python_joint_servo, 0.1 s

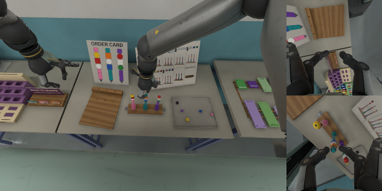R joints 112 1 -131 99 -47 16 -141, 481 3 197, -1 0 -100, 84 -54 -1, 24, tips 0 -21 144, 23 100 131, 0 20 146, -23 101 131. L joints 131 66 -127 117 -83 15 120, 447 377 334, 0 -1 -100, -95 30 0, 27, tips 0 23 144, 23 -100 131, 0 -22 146, -23 -102 129. Torso joints 856. Base. Head 2 59. Camera 124 4 767, 52 2 -86, 4 -100 0
right.servo_j([1.955, 0.010, -2.286, 1.732, -0.812, 0.282, -2.457])
right.gripper.move(0.024)
right.move_thumb(0.000, -0.021, 0.144)
right.move_index(0.023, 0.100, 0.131)
right.move_middle(0.000, 0.020, 0.146)
right.move_ring(-0.023, 0.101, 0.131)
left.servo_j([2.286, 1.143, -2.219, 2.041, -1.453, 0.254, 2.089])
left.gripper.move(0.027)
left.move_thumb(0.000, 0.023, 0.144)
left.move_index(0.023, -0.100, 0.131)
left.move_middle(0.000, -0.022, 0.146)
left.move_ring(-0.023, -0.102, 0.129)
torso.move(0.856)
base.move(0.000, 0.000, 0.000)
head.move(0.035, 1.023)

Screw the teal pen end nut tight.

right.servo_j([1.991, -0.025, -2.338, 1.733, -0.747, 0.313, -2.773])
right.move_thumb(0.000, -0.022, 0.144)
right.move_index(0.023, 0.103, 0.129)
right.move_ring(-0.023, 0.103, 0.129)
left.move_index(0.023, -0.103, 0.129)
